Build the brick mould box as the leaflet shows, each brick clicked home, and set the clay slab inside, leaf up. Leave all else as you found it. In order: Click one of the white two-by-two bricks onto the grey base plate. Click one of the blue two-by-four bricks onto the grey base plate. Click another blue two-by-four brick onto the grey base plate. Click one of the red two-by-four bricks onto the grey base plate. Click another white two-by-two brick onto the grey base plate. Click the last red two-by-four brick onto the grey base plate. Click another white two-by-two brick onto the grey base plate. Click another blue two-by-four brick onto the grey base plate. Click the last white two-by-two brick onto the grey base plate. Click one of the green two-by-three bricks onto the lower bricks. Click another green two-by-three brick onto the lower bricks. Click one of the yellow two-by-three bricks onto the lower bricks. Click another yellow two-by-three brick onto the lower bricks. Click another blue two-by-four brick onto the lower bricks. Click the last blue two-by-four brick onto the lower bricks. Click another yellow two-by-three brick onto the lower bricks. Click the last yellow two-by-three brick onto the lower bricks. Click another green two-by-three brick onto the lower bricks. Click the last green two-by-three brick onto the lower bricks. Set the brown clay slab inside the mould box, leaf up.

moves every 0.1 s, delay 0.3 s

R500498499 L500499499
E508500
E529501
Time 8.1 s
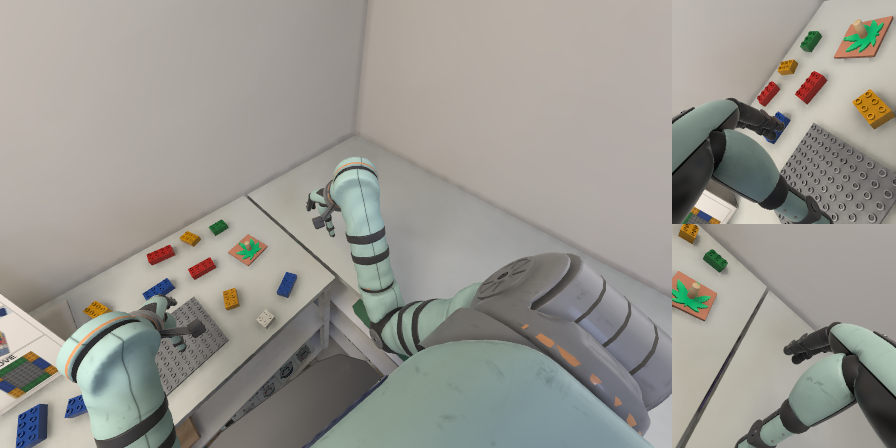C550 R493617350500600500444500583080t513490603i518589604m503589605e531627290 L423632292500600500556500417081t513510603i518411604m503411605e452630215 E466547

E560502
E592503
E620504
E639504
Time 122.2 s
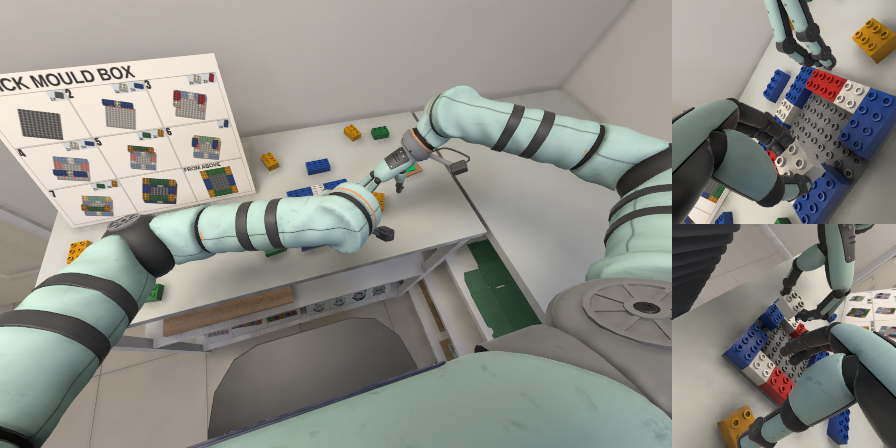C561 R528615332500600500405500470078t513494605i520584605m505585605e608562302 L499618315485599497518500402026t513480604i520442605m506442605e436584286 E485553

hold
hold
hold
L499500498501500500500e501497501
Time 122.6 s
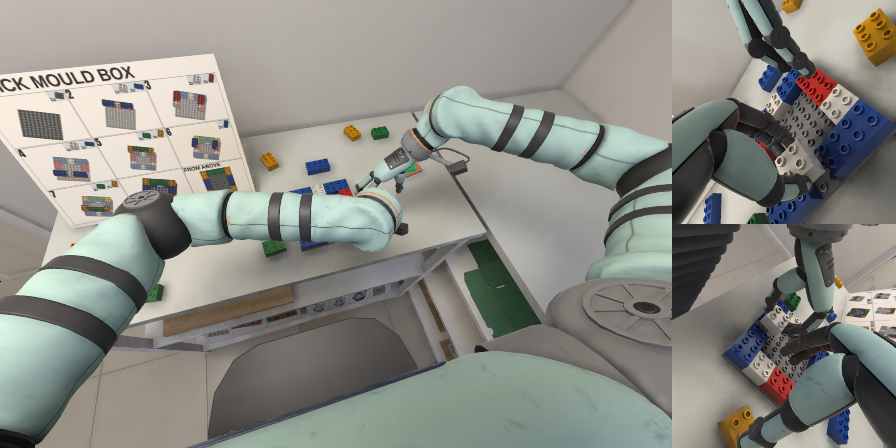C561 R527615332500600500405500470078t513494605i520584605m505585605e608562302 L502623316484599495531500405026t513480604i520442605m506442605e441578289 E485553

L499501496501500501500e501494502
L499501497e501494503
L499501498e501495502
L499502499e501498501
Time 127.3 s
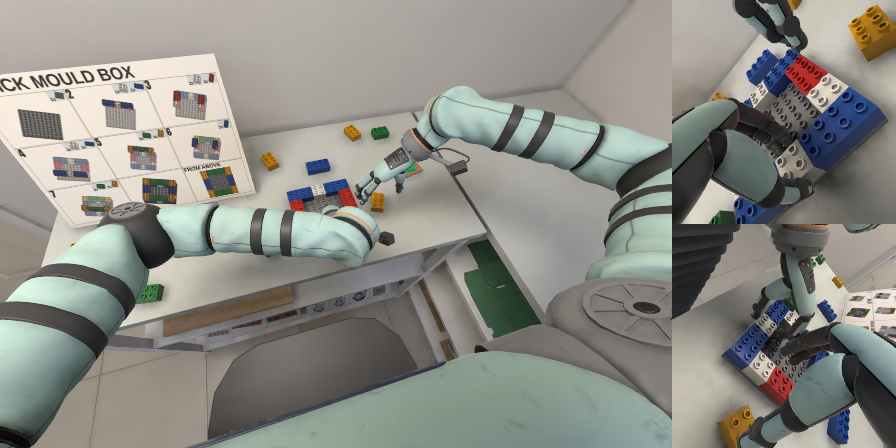C561 R527615332500600500405500470078t513494605i520584605m505585605e608562302 L501630315499600500531501405031t512483604i519439605m506439605e434582287 E485553

L478474505500514500500t500501500i500499500m500499500
L467482507500517500500t500504500i500496500m500496500
L460490508500518500500t500510500i501490500m500490500
L457496507500519500500
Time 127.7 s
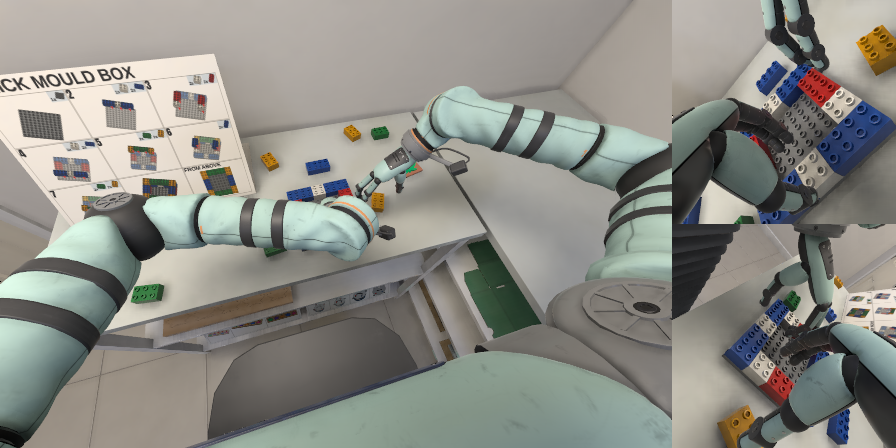C561 R527615332500600500405500470078t513494605i520584605m505585605e608562302 L499622316499600501525501403047t512490605i519431605m506431605e430578288 E485553

L456498505500519500500
L456499502500519500500i500498500
L457499500500518500500
L457499497499518500500
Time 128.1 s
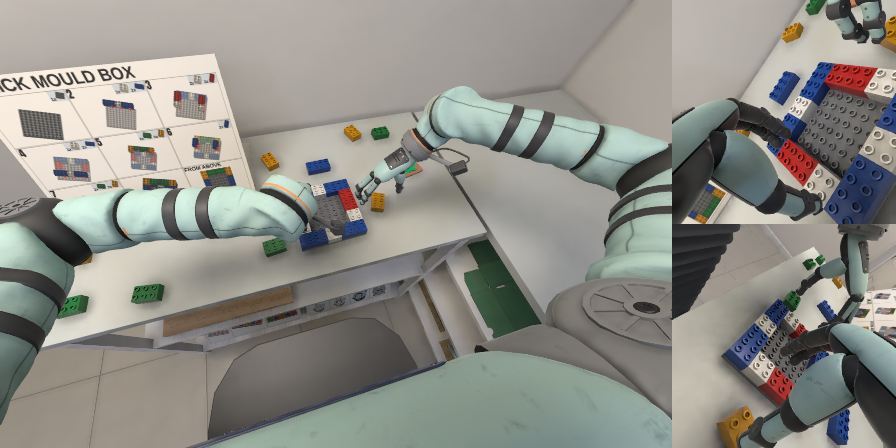C561 R528615332500600500405500470078t513494605i520584605m505585605e609562302 L483617320499600501498501400062t512497605i520423606m506424605e409575282 E485553

L456499494499519500500
L457499491500519500500
L457499489500519500500
L458499486499519500500
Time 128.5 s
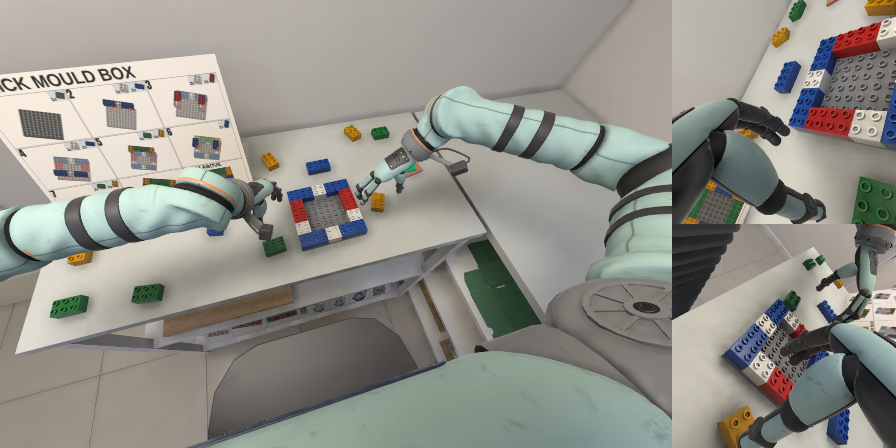C561 R528615332500600500405500470078t513494605i520584605m505585605e609562302 L464618320500600501470501405067t512500605i520421606m506422605e388572269 E485553

L460499482499518500500
L462499479499518500500
L464500477499519500500
L465500474499519500500
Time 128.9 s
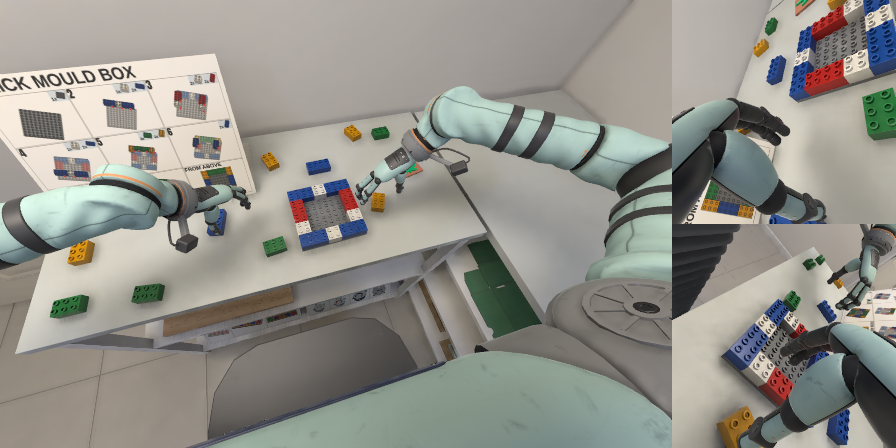C561 R528615333500600500405500470078t513494605i520584605m505585605e609562302 L445617316500600501443501418067t512500605i520421606m506422605e374563252 E485553

L467499471499519500500
L469500469499519500500
L470500468499519500500
L472500466498519500500
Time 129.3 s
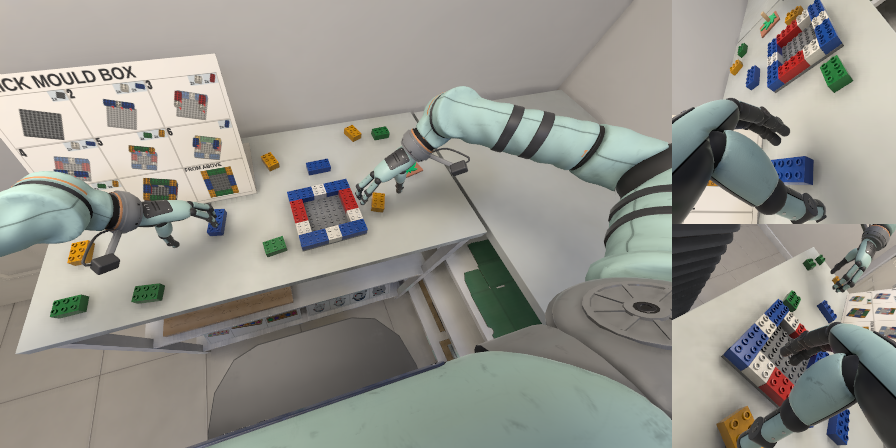C561 R528615333500600500405500470078t513494605i520584605m505585605e609562302 L429617306500600501422501437067t512500605i520421606m506422605e367554236 E485553

L475501465498519500500
L479505468498517500500
L484509473499515500500
L491513482499511500500
